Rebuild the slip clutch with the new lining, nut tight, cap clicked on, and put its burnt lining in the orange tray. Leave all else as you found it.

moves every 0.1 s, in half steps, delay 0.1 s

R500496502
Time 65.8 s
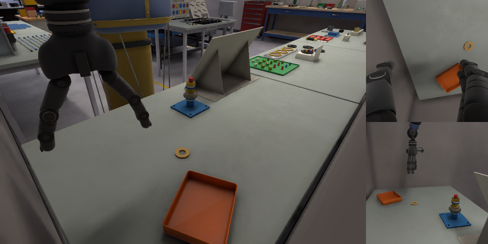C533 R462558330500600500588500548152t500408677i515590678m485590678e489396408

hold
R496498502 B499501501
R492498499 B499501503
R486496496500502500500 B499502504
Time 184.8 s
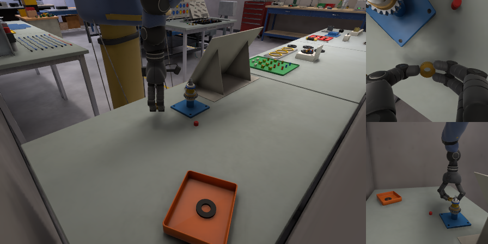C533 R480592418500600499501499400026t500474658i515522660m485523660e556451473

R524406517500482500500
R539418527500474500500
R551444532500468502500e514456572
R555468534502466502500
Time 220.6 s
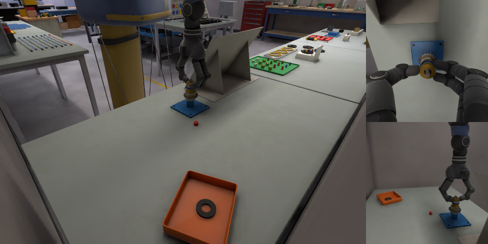C533 R511580436500600500564500423028t500473659i515523660m485524661e565441515

R500498504498518500500t500506497i500496498m500495497e498494496
R500498504498546500500t500513494i500492496m500489495
R500496504500578500500
R500496502500594500500t500512494i500491496e496484483
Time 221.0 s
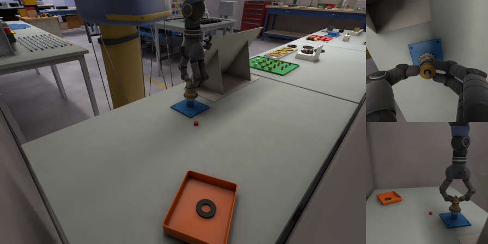C533 R511580436500600500542500409025t500475658i515521659m485523660e565440514

R500496502500598500500t500513494i500490496m500488495
R500496502500598500500t500514492i500489494m500487494
R500496504500598500500t500515492i500488494e499484492
R500496504498596502500t500517492i500486494m500484494e495480489
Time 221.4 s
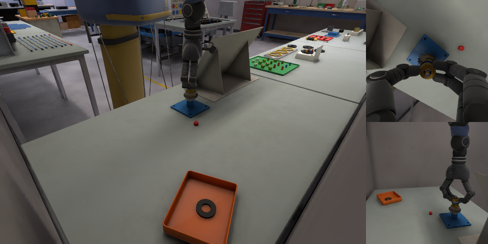C533 R511580436500600500473500404024t500475658i515521659m485523659e564437512

R500496504500596500500
R500496504500598500500
R500496504500598500500e496484485
R500496504498598500500
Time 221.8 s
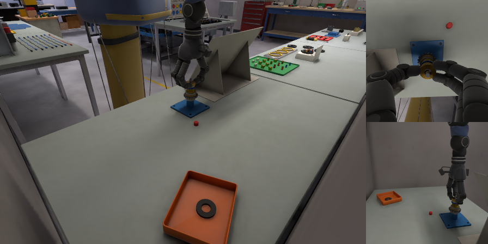C533 R511580436500600500417500445023t500476658i515521659m485523660e563432509

R500498504498598500500e494482483
R500498504500598500500
R500498504500596500500
R500498504500598500500e496482485
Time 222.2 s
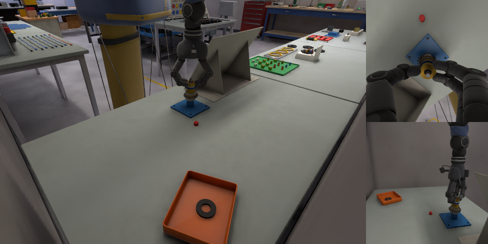C533 R511580436500600500401500513023t500476658i515521660m485523660e562428506

R499498506498600500500
R500498504500600500500e492480479
R500498504500602502500
R500498504500602500500e494480483
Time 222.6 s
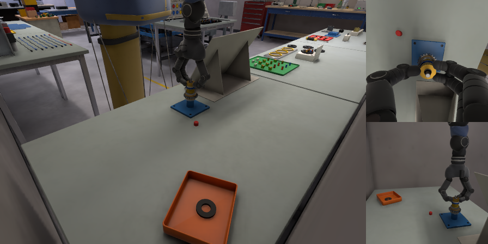C533 R511580435500600501434500575023t500476658i515521660m485523661e561424503

R501498506498600500500
R502498504498594500500e492482483
R502498504500588502500
R502498504500580500500
